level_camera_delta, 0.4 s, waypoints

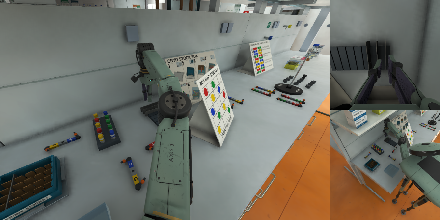R -93 369 645, -1 100 -1, -54 0 84, 15. Base. Camera 452, 0 57 82, 100 0 0

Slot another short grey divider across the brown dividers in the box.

R503512505502497499500 B500500500
